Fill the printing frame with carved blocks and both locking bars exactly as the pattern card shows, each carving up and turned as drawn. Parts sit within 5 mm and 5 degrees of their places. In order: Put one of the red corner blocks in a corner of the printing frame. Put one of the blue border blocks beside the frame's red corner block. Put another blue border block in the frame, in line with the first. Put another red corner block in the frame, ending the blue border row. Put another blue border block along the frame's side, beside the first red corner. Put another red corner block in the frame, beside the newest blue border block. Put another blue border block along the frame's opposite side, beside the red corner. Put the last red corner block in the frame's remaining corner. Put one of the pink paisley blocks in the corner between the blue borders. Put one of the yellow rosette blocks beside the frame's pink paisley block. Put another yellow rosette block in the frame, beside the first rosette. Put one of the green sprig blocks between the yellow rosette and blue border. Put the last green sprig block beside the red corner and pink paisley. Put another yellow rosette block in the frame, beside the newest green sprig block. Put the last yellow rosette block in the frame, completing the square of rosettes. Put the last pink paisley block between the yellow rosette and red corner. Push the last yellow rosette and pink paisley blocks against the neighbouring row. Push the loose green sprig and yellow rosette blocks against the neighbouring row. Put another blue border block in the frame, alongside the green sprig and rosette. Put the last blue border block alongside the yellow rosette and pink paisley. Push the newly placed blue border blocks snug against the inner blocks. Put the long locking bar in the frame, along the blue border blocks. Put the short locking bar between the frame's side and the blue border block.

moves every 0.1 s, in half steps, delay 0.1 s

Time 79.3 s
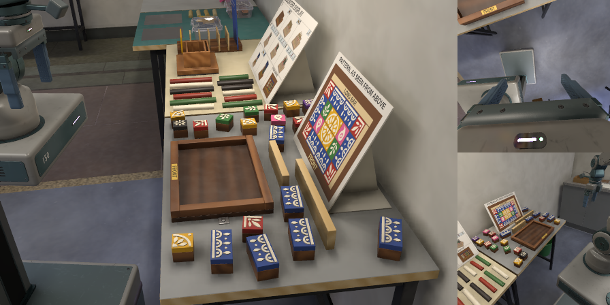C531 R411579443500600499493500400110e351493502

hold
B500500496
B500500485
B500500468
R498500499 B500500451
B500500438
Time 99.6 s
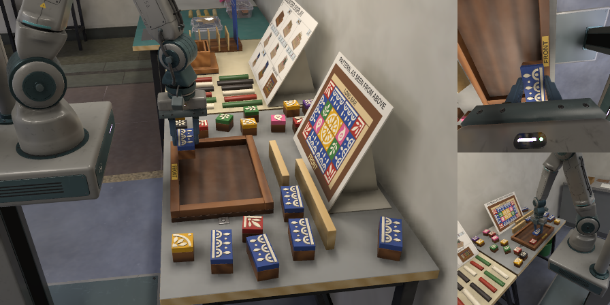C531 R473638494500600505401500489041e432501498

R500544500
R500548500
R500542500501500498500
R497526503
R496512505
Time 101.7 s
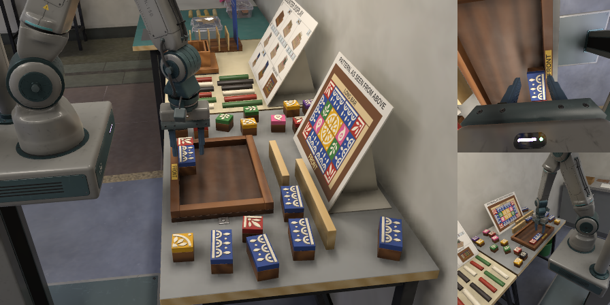C531 R476640482500600504400501491053e439503491

R535500382
R536500384497502500500
R535500382498504499500
R535500382497504497500
R535500382496504499500
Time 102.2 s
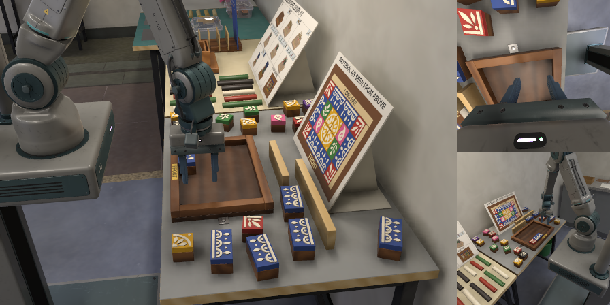C531 R485640452500600503400501494053e448508478

R535502382
R534504384497504500500
R531506393
R528506406
R520506433498502499500
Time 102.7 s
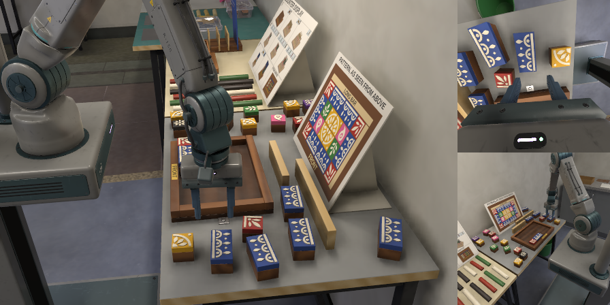C531 R494641423500600501400500496053e456517465

R513504461
R505502485
hold
hold
hold
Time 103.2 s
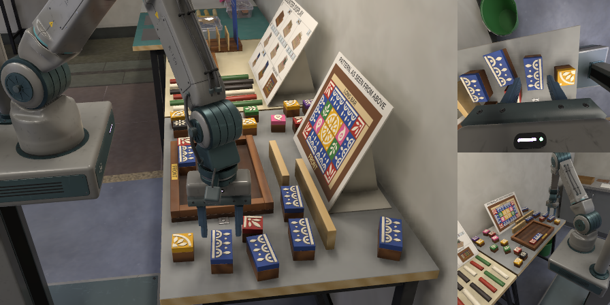C531 R496642415501600500400501497053e457519462

hold
hold
R500520500
R499538502499500502500
R497548500
R500542500
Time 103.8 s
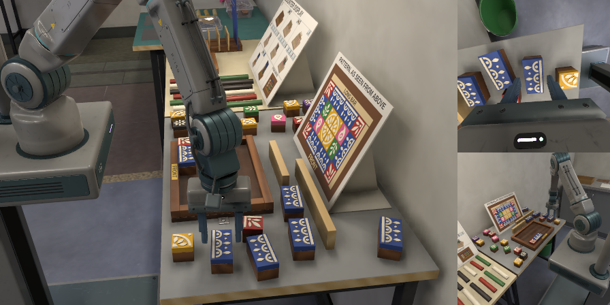C531 R496648416500600500400500497053e460522461

R500528500
R500512500
R500502500
hold
R500500500500500500460
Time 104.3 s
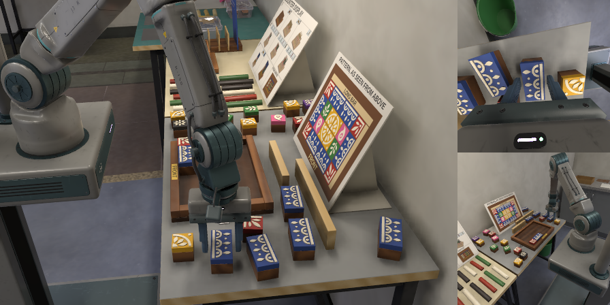C531 R496652416500600500400500497053e462524459

R500500500500500500460
R500498500500500500460
R500500500500500500490
R500498500500500500490
R500500500500500500490
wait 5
R499486502
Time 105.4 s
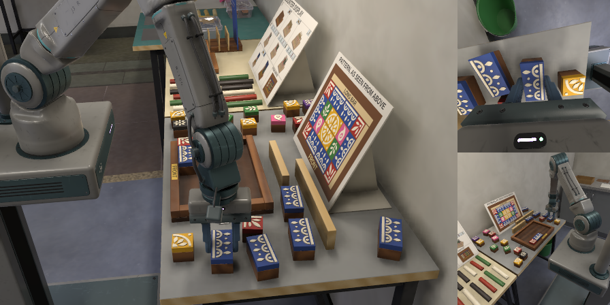C531 R496652416500600500400500497041e462524459

R498470506
R490458523
R482458548500498500500
R471460583500496500500
R462464609500494500500
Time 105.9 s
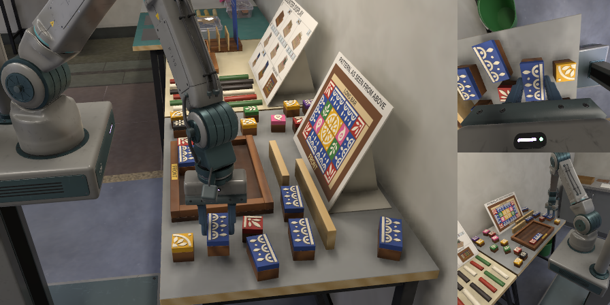C531 R492643425500600499400500496041e456516467

R456468625500494500500
R455472630500494500500
R453476631502494501500
R453480631502494501500
R457488621502496501500
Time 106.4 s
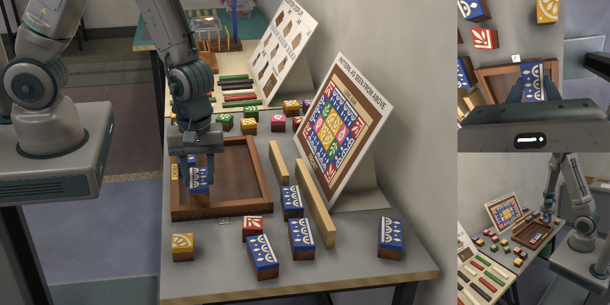C531 R481636458501600499400501491041e440504485

R463494605500496500500
R474500573
R484502544502498501500
R493502518
hold
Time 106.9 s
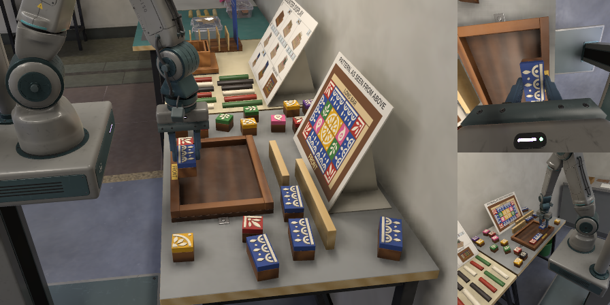C531 R475636475500600500401500488041e434501492

hold
hold
R501508498
R501520498
R500536500
R500546500
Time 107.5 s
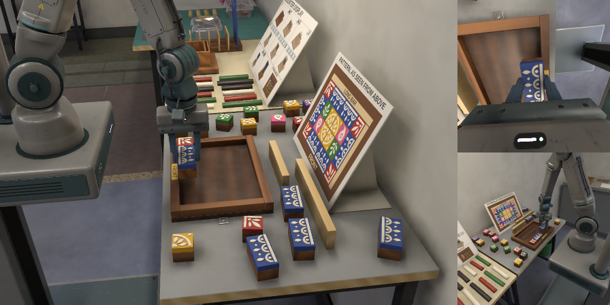C531 R475638475500600500401500488041e438503491

R500548500
R500542500
R497526503
R496512505
R496504505
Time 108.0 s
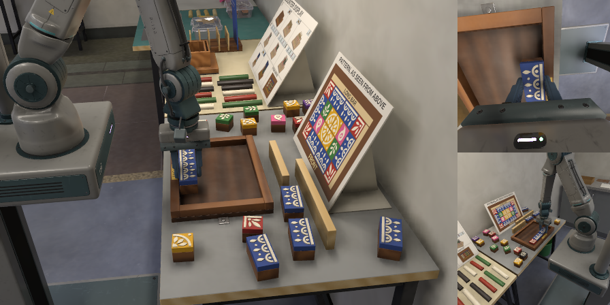C531 R475648475500600500401500488041e446507489

R499502502500500500515
R500502500500500500505
hold
hold
hold
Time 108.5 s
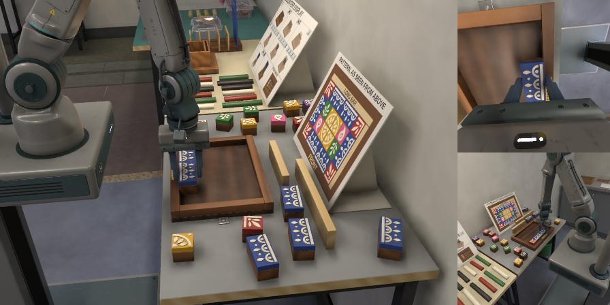C531 R474649475500600500401500488046e447508489

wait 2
R500488500
R500474500
R501460498
R504458495500506500500
R516470482500522500500
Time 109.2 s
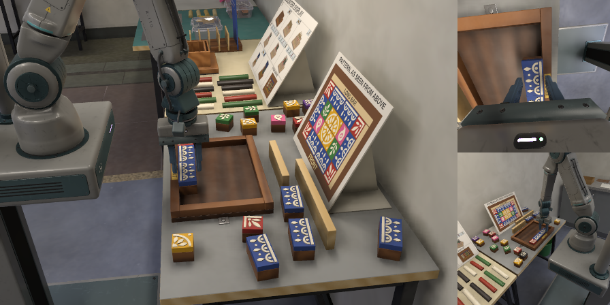C531 R475642475501600500401501490046e440504491

R527484465500540500507
R544494446500560500500
R554498433500576500500
R559502425500586500500
R562502421500590500500
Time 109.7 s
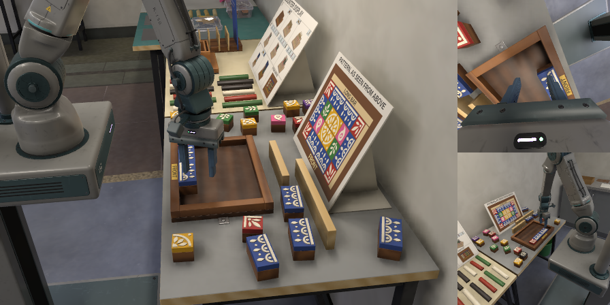C531 R486640461500600500410500543053e447508491

R562500421500590500500
R564500423500588500500
R564502423498588499500
R561504423498588499500
R556506429500582500500
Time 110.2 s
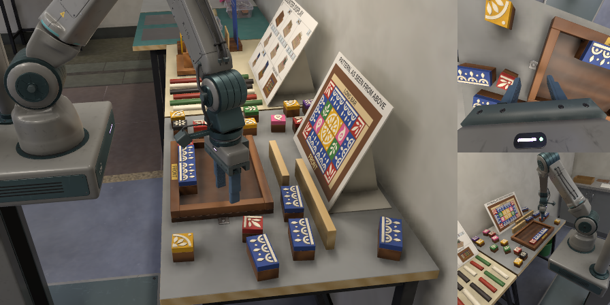C531 R502640441500600500467500595053e462520491

R549506437500570500500
R536506455500550500500
R522504474498530499500
R509502489498514499500
hold
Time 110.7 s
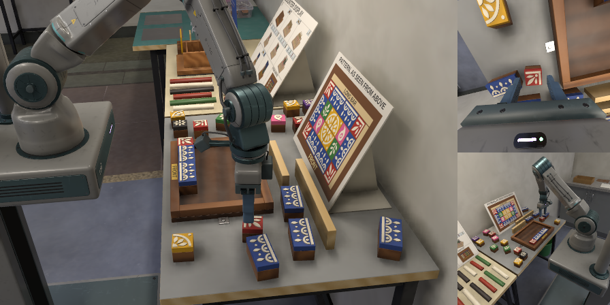C531 R510642431500600500507500600053e470529489

hold
hold
R499520502
R499538502
R500548500
R500542500
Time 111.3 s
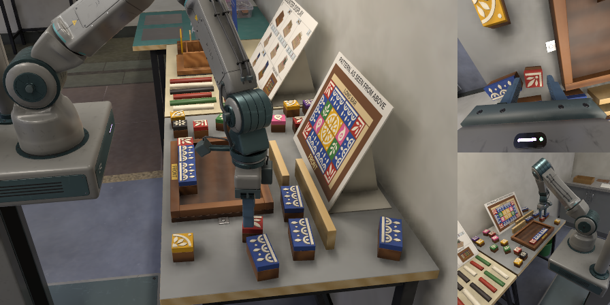C531 R510647432500600500507500600053e473532488

R500528500
R500512500
hold
R500500500
R500500500500500500460
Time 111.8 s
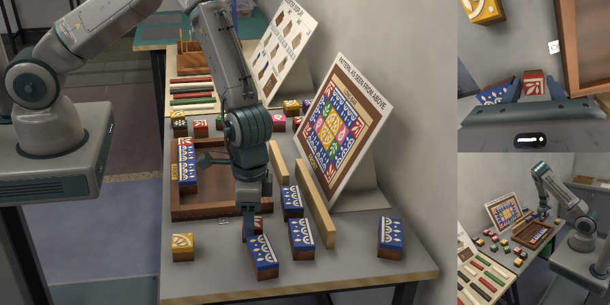C531 R510652432501600500507500600053e474534487

R500500500500500500460
R500500500500500500460
R500500500500500500490
R500500500500500500490
R500500500500500500490
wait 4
R500488500
R496474502500496500500
R488462508500482500500
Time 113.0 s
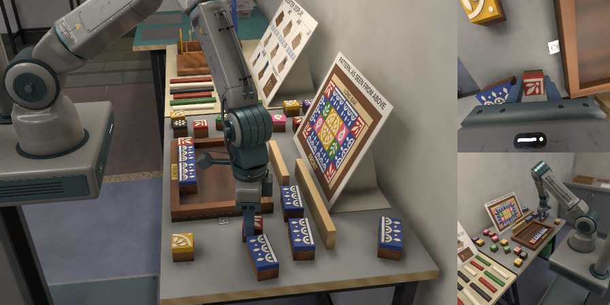C531 R510650432501600500507500600040e473533487

R477460517500466500500
R464464530500444500500
R451468539500426500500
R443470546500414500500
R441472547499410502500
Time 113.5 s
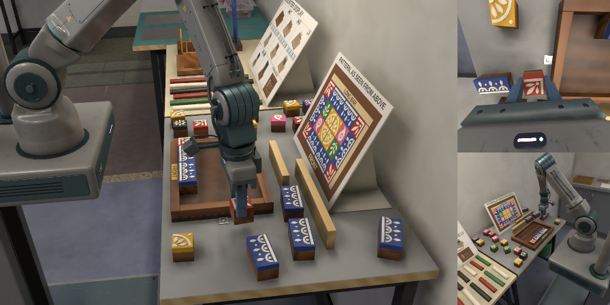C531 R501641438501600500463501593040e461519488

R440476549500408503500
R440478549502408501500
R440482546502408501500
R441488544500410500500
R445494543500416500500
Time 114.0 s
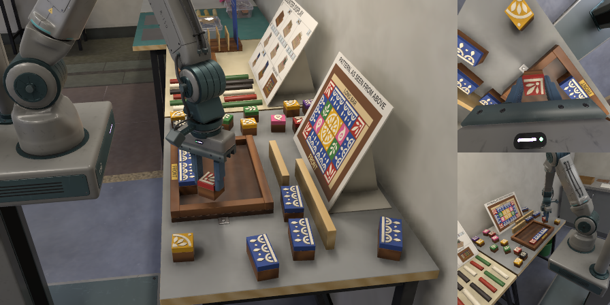C531 R486636450501600500407501537040e445506486

R453498539500426500500
R467500527500448500500
R481502516499470502500
R491502508500486503500
hold
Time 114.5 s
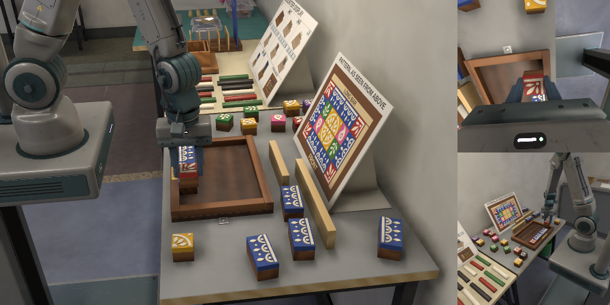C531 R477636457501600499401501489040e438502485

hold
hold
R500510500
R500520500
R500536500
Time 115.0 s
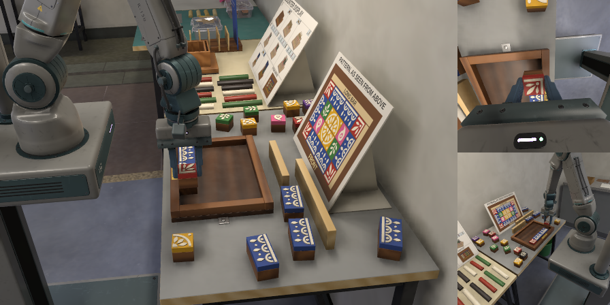C531 R477638458500600499401500488040e440503484

R500546500501500498500
R500548500
R500542500
R497528503
R495514503
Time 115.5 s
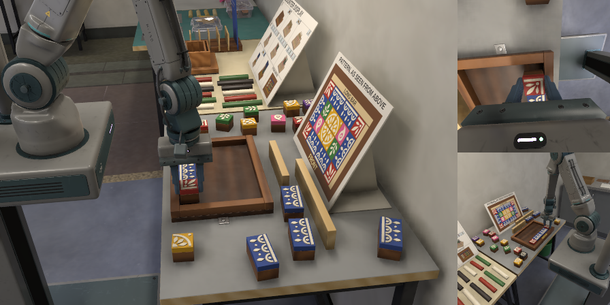C531 R477648458501600500401501488040e449509480

R496504502
R499502502500500500514
R500502500500500500505
hold
hold
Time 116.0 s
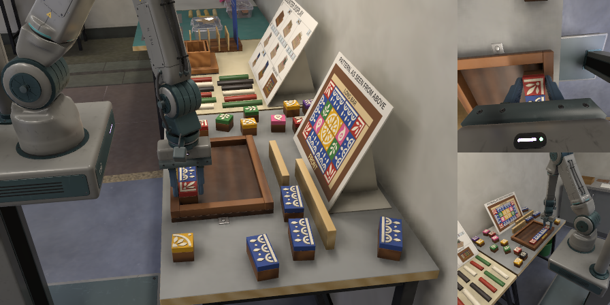C531 R476649458501600500401501488045e449509479

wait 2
R500488500
R500474500
R501462498
R505458494
R521468476500498500500
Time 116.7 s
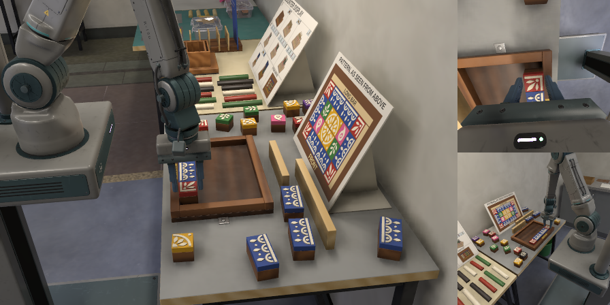C531 R476643458501600500401501488045e444505482

R536484455500498500507
R558496429499496502500
R574498411499494502500
R582500402500494500500
R583500400500494500500
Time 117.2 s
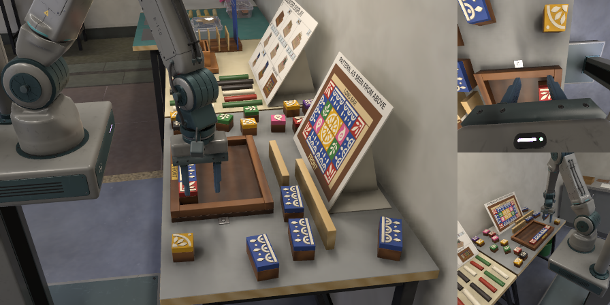C531 R489640442500600499401500484052e452511476

R583502397500494500500
R583504400498492499500
R577506408500494497500
R566506420500494497500e542554460
R545506444e531542474
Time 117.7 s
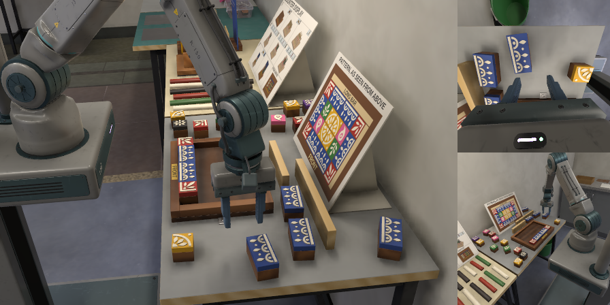C531 R510641417500600500402500479052e464525463

R529506467e517526483
R512502486
R504500495500500500500
hold
hold
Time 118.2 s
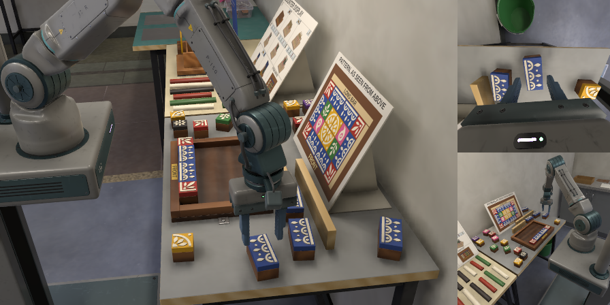C531 R515642411501600500403500478052e466529461

R499518502
R499538502
R500550500
R500544500
R500526500
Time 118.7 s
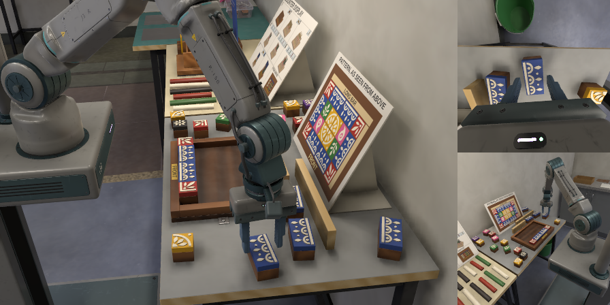C531 R515649411500600500403500478052e469533459

R500512500
R500502500
hold
R500500500500500500460
R500500500500500500460
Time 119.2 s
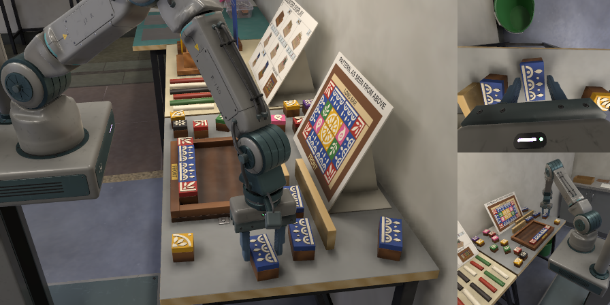C531 R515652411501600500403500478052e470534459

R500500500500500500460
R500500500500500500490
R500500500500500500490
R500500500500500500490
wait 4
R499486502
R498474506500496500500
R492464525500488500500
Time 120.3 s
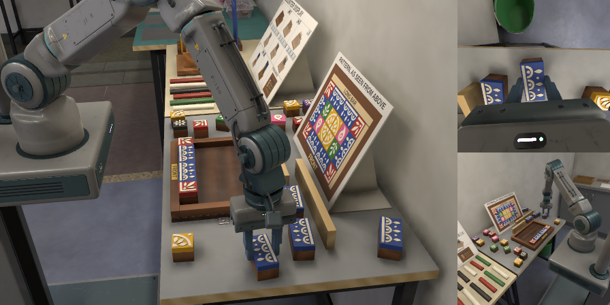C531 R515650411501600500403500478041e469532459

R487462549500480500500
R478464584500466500500
R469466610499454502500
R463470629500448500500
R464470635500446500500
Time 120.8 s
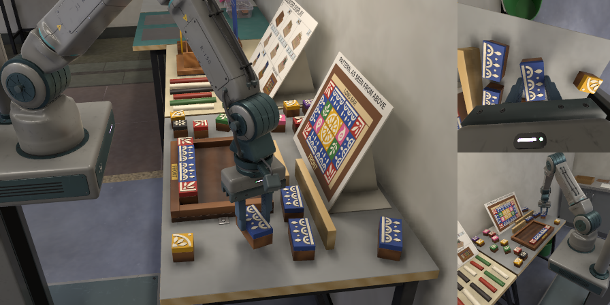C531 R510641430501600499412500452041e459518471

R461472635500446500500
R461474635500444503500
R461478635502444501500
R462484633502444501500
R462492633500444500500
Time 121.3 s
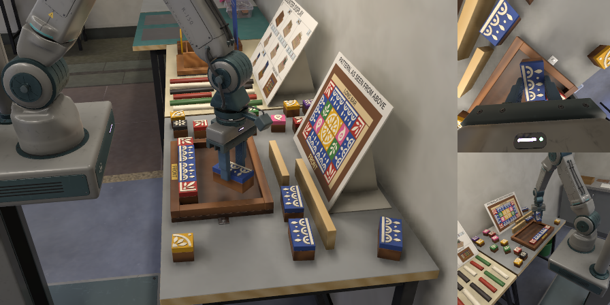C531 R500635465501600500446500416041e446507484

R464498635500444500500
R464502635500446500500
R463502632502446501500
R466504623502450501500
R469504607500456500500
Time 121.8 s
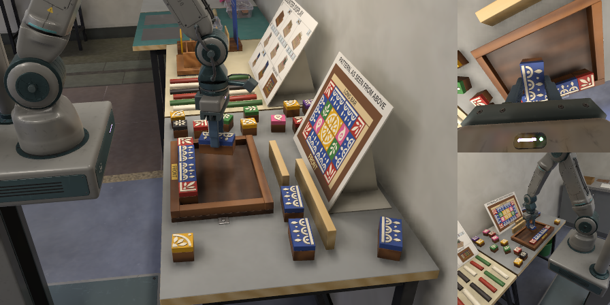C531 R490635499501600500492500400041e439504496

R479502577500468500500
R488500545500480500500
R494500519
hold
hold
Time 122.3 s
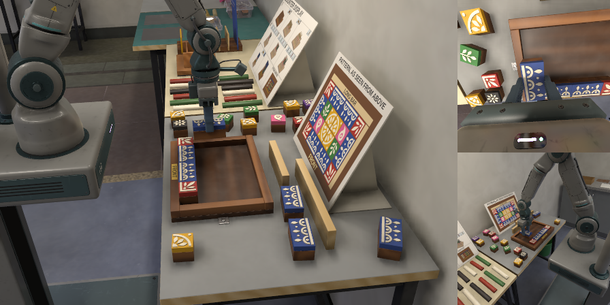C531 R486636513501600500512500401041e438504500

hold
hold
R501508498
R501520498
R502536501
R500546500
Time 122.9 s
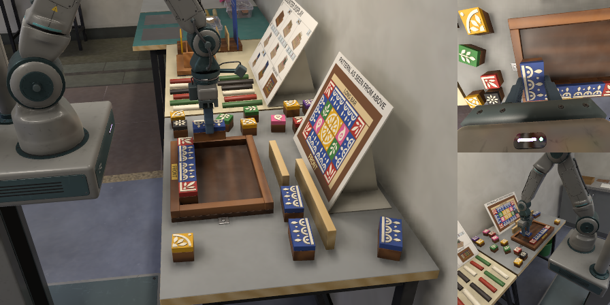C531 R486638513501600500512500401041e441506501

R500548500
R500542500
R496528502
R495514503
R495504503
